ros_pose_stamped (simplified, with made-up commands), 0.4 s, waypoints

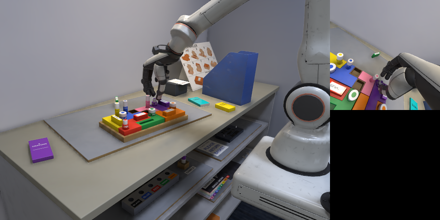R 606 -24 846, 3 -3 -100, 96 -26 4, 28, tips 21 42 177, 33 91 178, 9 91 178, -14 57 92, -31 56 82. Base. Camera 13 748 1158, 53 -76 -36, -81 -58 3
pose: {position: {x: 0.6060, y: -0.0242, z: 0.8462}, orientation: {x: 0.795, y: 0.606, z: 0.005, w: 0.020}}
gripper: {position: 0.0285}
thumb: {thumb_x: 0.0211, thumb_y: 0.0415, thumb_z: 0.1766}
index: {index_x: 0.0333, index_y: 0.0911, index_z: 0.1781}
middle: {middle_x: 0.0092, middle_y: 0.0915, middle_z: 0.1777}
ring: {ring_x: -0.0141, ring_y: 0.0574, ring_z: 0.0919}
little: {little_x: -0.0305, little_y: 0.0560, little_z: 0.0822}
base: {forward: 0.0000, left: 0.0000, turn_left: 0.000}

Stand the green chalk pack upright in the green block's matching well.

pose: {position: {x: 0.6055, y: -0.0236, z: 0.8646}, orientation: {x: 0.795, y: 0.606, z: 0.004, w: 0.019}}
thumb: {thumb_x: 0.0211, thumb_y: 0.0417, thumb_z: 0.1766}
index: {index_x: 0.0332, index_y: 0.0912, index_z: 0.1781}
middle: {middle_x: 0.0091, middle_y: 0.0916, middle_z: 0.1777}
ring: {ring_x: -0.0142, ring_y: 0.0574, ring_z: 0.0932}
little: {little_x: -0.0295, little_y: 0.0551, little_z: 0.0845}
base: {forward: -0.0002, left: 0.0003, turn_left: 0.000}
